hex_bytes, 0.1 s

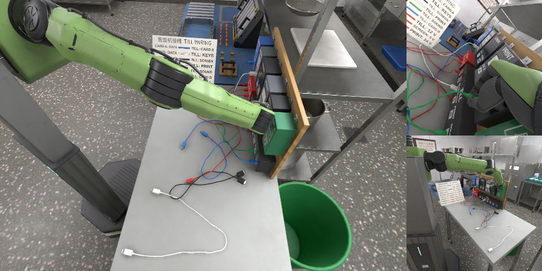R 215 603 530, 18 97 17, 24 -21 95, 0, tips 15 37 124, 16 58 126, 7 46 62, -10 42 54. Base. Camera 1628, 2 79 61, 100 -2 0

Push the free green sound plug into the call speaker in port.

8167FB8048128607E2FFF800800800800800800800800800800800800803800803
